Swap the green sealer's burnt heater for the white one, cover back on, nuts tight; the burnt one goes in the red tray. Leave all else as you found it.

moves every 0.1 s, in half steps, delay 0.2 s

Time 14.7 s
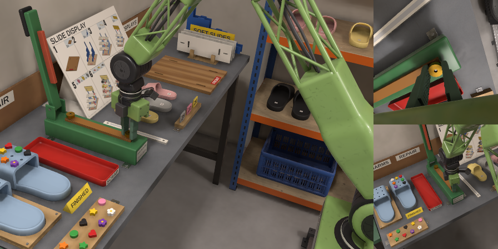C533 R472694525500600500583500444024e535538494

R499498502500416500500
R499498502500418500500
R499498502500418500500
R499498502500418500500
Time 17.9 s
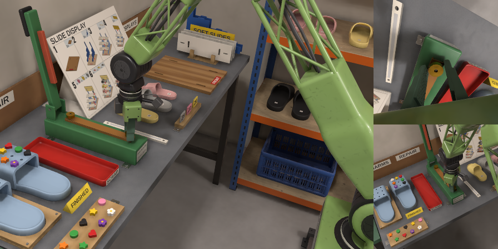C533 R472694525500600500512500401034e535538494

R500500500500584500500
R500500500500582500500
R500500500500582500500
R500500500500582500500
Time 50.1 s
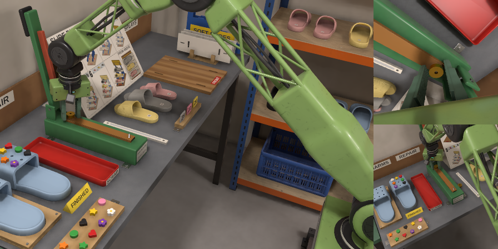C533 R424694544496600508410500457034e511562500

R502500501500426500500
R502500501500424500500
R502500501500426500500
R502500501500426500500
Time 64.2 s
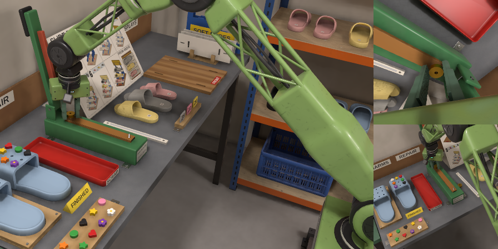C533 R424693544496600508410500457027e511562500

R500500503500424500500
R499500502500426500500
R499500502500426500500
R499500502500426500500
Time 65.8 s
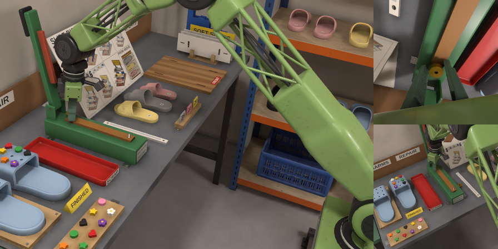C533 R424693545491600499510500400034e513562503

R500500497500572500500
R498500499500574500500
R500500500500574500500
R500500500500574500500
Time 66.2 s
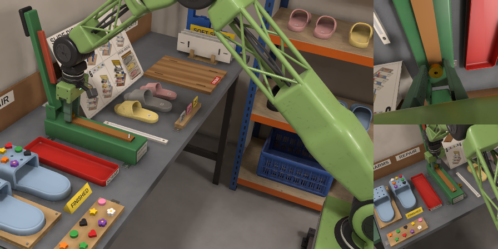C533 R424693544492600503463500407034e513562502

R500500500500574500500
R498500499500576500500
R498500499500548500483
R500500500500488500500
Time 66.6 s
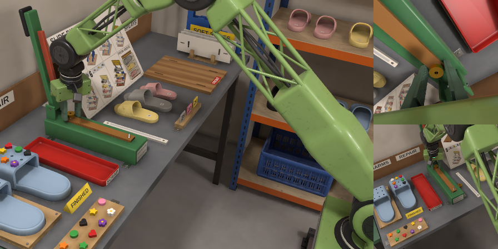C533 R424693544495600507420500440034e512562500

R502500501500442500500
R502498501500426500500
R500498503500424500500
R500498503500426500500
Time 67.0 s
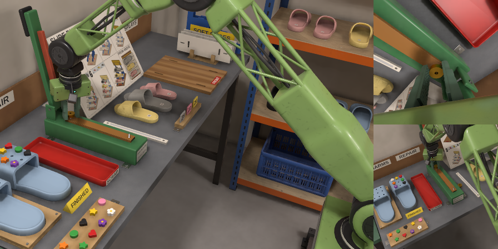C533 R424693544495600507419500441026e512562500

R499498502500426500500
R499498502500426500500
R499498502500426500500
R499498502500426500500
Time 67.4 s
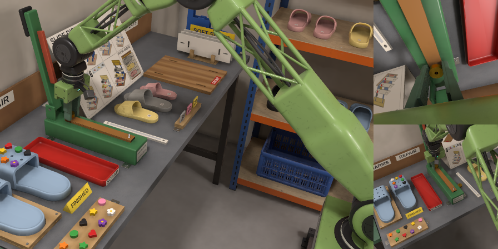C533 R424693545492600503462500407026e513562502

R499498502502424501500
R499498502502424501500
R499498502500434500500
R500498500500462500500
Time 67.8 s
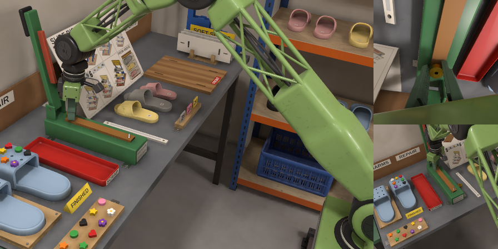C533 R424693545491600498523500403026e513563504

hold
hold
R498500499500532500510
R498500499500562500508
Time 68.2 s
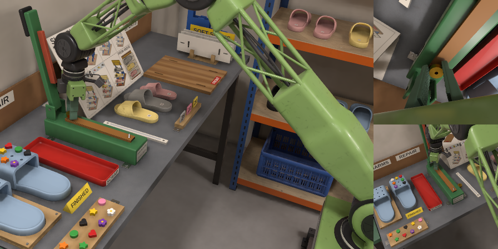C533 R424693545492600496546500411026e513563505

R501500498500574500500
R501500498500574500500
R501500498500574500500
R500500497500572500500
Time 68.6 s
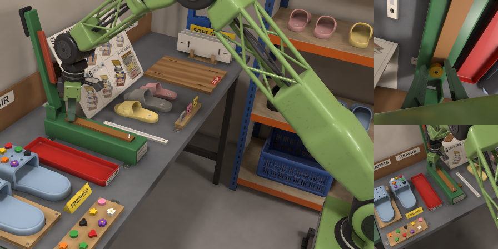C533 R424693545491600499511500401034e513562504

R498500499500572500500
R498500499500572500500
R500500500500574500500
R500500500500542500483
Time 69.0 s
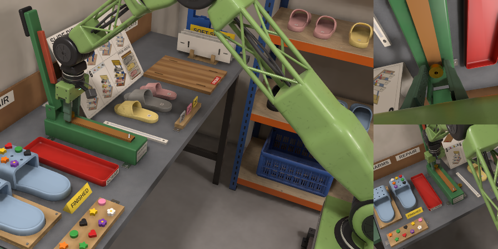C533 R424693544492600504458500409034e513561502

R500500500500482500500
R502500501500442500500
R502500501500428500500
R500498503500426500500
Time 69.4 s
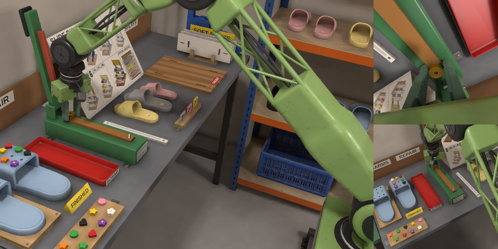C533 R424693544493600506438500422026e513562501

R500498503500426500500
R500498500500428500490
R500496500500426500500
R499494502500426500500
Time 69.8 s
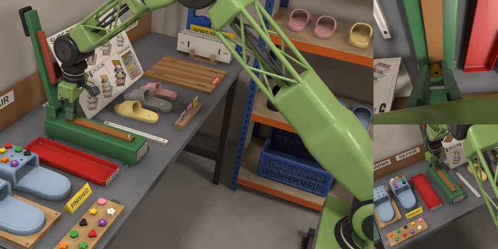C533 R424693545491600501493500400024e514562503

R499494502500430500500
R500498500500456500500
R500498500500484500500
hold
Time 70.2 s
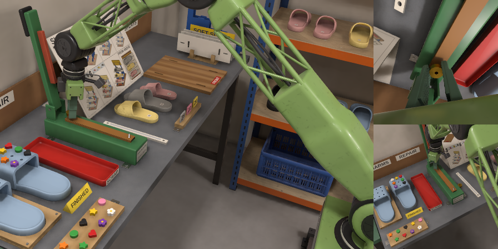C533 R424692545492600497539500408024e514562504

R500500500
hold
R500492500
R502486501
R508480506
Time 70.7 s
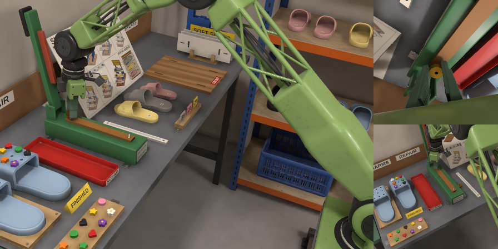C533 R424692545492600496546500411024e513563505

R518480513500498500500
R539484527500486500500
R563496543500472500500
R575512550500464500500
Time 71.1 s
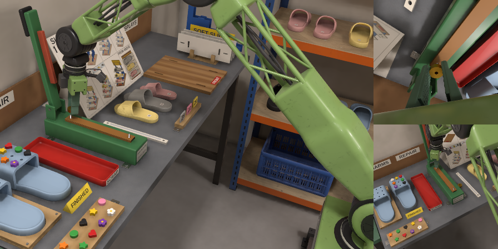C533 R426688546492600496546500411024e516560505

R572530547500462500500
R549560532500466500500
R525584517500472500500
R506584505501478498500
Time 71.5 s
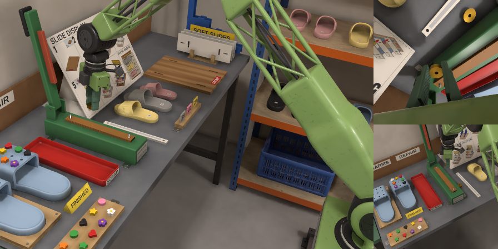C533 R440690556493600494566500425024e523557512

R503570500501484498500
R500550500500490500500
R500532500
R500512500
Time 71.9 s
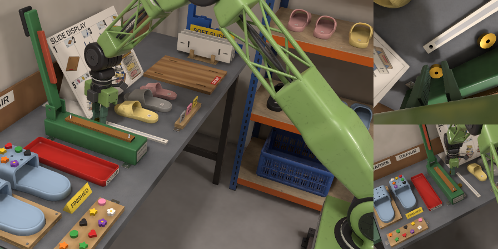C533 R443707558495600493578500438024e518565517

R500504500
hold
hold
R500500500500500500510
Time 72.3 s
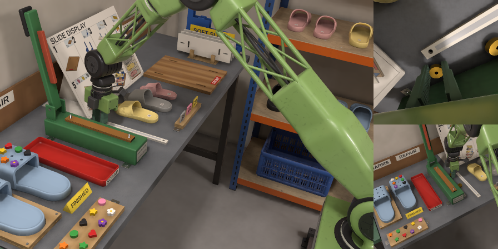C533 R443711558495600493579500439024e517567518

hold
hold
hold
R500488500500508500500
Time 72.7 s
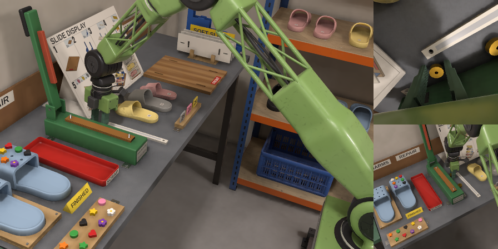C533 R443711558495600493579500439034e517567518

R500462500501520498500
R499432502501536498500
R499410502502550497500
R506412492502558497503
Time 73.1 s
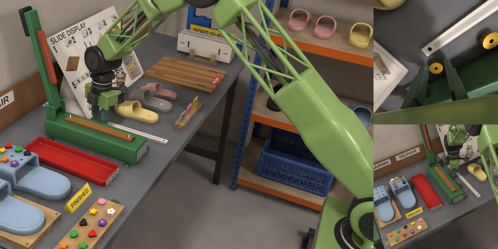C533 R443706558495600494573500431034e518565517

R514424475502564497500
R525452457501566496500
R534480438501568496500
R540496425499568494500
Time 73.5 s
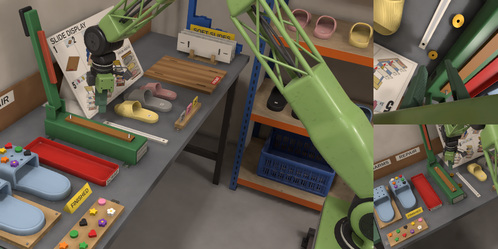C533 R446688553495600498530500405037e526552508

R543500420499568494500
R540506425499566494500
R535514434499558494500
R525528454500540497500
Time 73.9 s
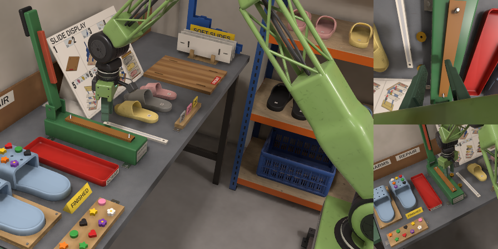C533 R454688539498600500486500401037e529546500

R511540478498520499500
R504540495
R500528500
R500510500500498500486
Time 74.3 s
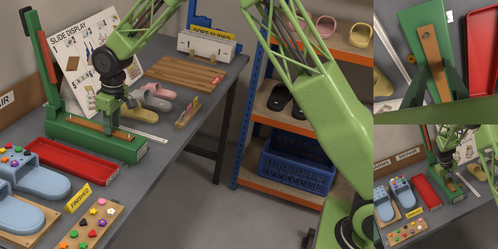C533 R458694531500600500462500407037e528544496

hold
hold
hold
hold
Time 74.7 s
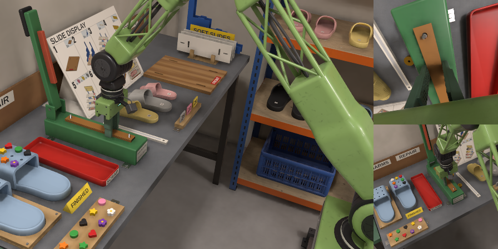C533 R458697531500600500463500407027e527546497

R500500500500500500495
hold
hold
R500478500500500500490
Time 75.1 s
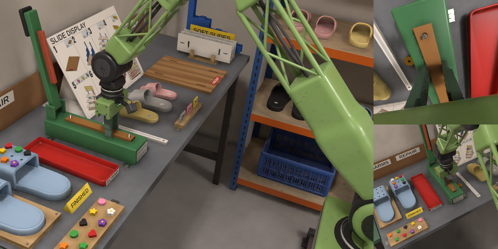C533 R458697531500600500463500407027e527546497

R501458498
R506446495500504500500
R510452487500512500500
R519468475500534500500
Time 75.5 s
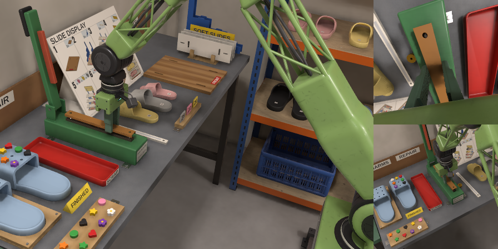C533 R459689530500600500462500408026e530542495

R531488463500556500500
R537502455500566500500
R542502451500568500500
R540502450500568500500
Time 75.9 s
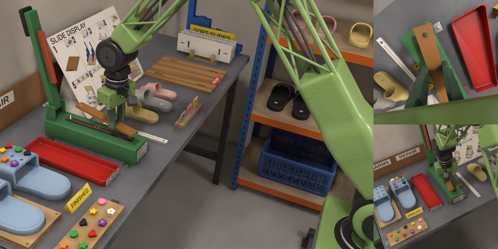C533 R463686524500600500437500423026e534538491

R540504450498568499500
R541502449498568499500
R540504450500568500500
R539504452500568500500
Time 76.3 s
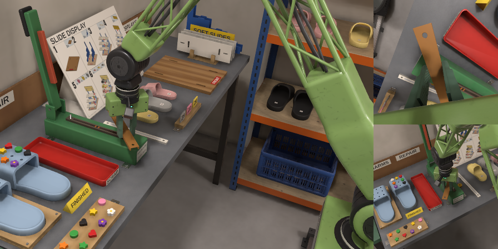C533 R472686514500600500407500463026e538533485

R538506453498566499500
R534516458498564499500
R529530465500556500500
R519556475500534500500
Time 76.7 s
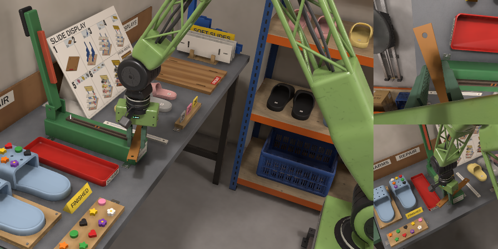C533 R480688503500600500401500512026e542529480

R511576486
R504574495
R503550500
R502524501
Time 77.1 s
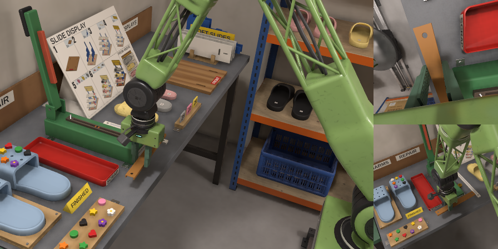C533 R484700499500600500405500533026e536533480

R500508500
hold
hold
R500516503500502500500
R499532504
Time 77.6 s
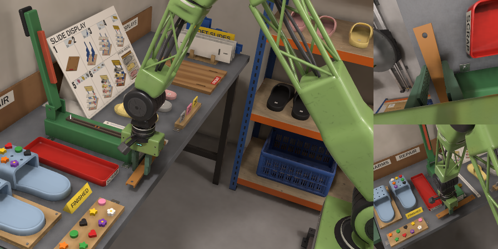C533 R484705499500600500405500533026e531537482

R499534504
R500522503
R500512500
hold
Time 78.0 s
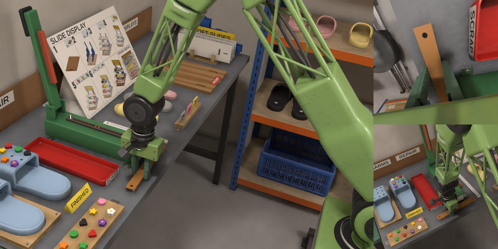C533 R484710499500600500406500533026e527541483

hold
hold
R500500500500500500510
R500500500500500500509
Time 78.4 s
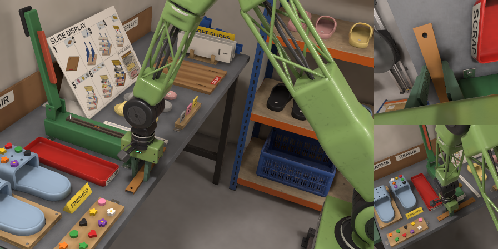C533 R484712499500600500406500533026e526542484

hold
hold
R503498500500498500500
R502478501500486500500
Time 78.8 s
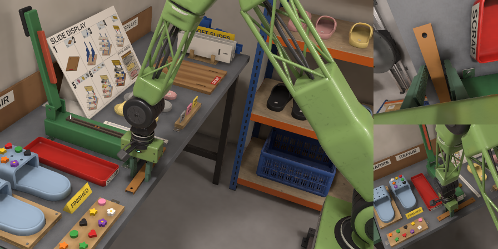C533 R484712499500600500406500533035e526542484

R500450500500472500500
R500422500500458500500
R499408502500448500493
R490414513500440500500
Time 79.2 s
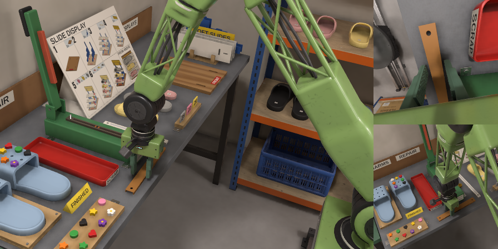C533 R484707499500600500403500523035e530538482

R477434527500436500500
R458464549500434500500
R447488563500432500500
R441500571500430500500
